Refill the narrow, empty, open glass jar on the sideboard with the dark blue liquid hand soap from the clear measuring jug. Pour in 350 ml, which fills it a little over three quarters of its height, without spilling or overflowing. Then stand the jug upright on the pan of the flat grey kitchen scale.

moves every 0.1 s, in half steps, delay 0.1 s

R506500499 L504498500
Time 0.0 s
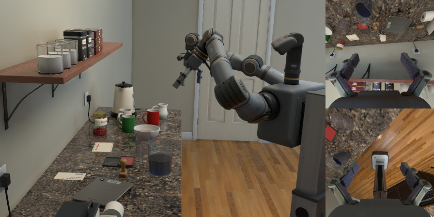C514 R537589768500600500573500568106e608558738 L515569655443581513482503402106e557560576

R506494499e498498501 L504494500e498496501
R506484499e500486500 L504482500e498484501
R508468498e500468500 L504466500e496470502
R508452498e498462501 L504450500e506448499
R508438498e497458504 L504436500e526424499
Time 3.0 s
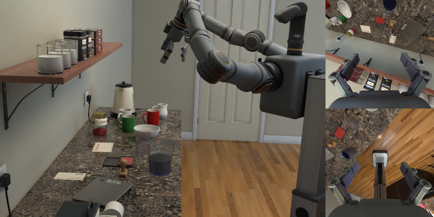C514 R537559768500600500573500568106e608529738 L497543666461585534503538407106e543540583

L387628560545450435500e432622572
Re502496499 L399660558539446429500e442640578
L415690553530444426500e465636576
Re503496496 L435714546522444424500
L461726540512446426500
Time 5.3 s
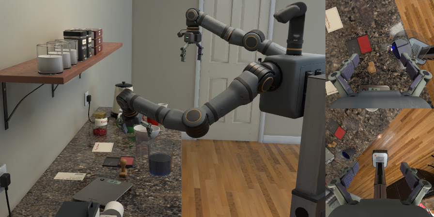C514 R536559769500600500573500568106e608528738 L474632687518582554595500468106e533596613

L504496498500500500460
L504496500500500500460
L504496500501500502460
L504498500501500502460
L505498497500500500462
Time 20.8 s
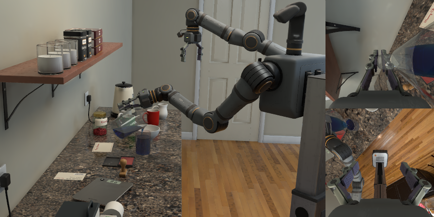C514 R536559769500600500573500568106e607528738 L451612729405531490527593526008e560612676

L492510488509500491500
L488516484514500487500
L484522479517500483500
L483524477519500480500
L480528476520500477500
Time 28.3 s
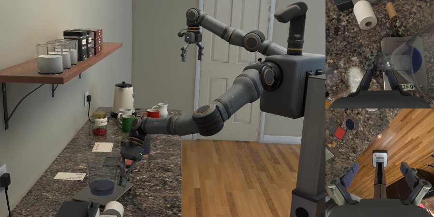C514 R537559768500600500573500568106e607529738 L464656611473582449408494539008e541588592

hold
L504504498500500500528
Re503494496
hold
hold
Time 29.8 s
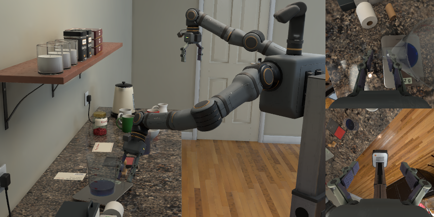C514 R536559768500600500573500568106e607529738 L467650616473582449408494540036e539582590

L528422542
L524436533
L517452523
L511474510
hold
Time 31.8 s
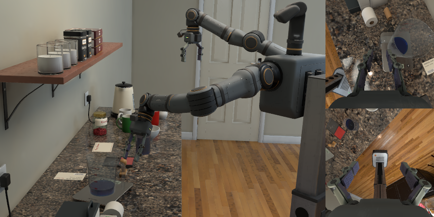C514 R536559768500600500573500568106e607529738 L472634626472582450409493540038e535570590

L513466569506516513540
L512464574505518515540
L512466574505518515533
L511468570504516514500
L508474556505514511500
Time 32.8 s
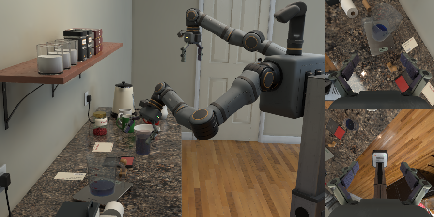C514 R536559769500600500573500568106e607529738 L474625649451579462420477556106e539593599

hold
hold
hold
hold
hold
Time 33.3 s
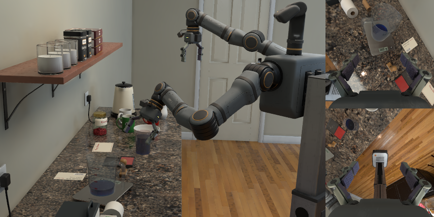C514 R536559769500600500573500568106e607529738 L474625649451579462420477556106e539594599

hold
hold
hold
hold
hold
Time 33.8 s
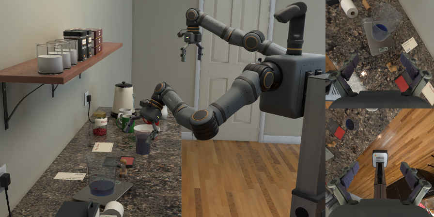C514 R536559768500600500573500568106e607529738 L474625649451579462420477556106e539594599

hold
hold
hold
hold
hold
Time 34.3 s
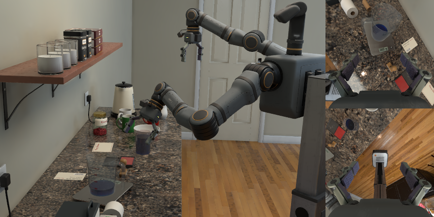C514 R536559769500600500573500568106e607529738 L474625649451579462420477556106e539594599

done
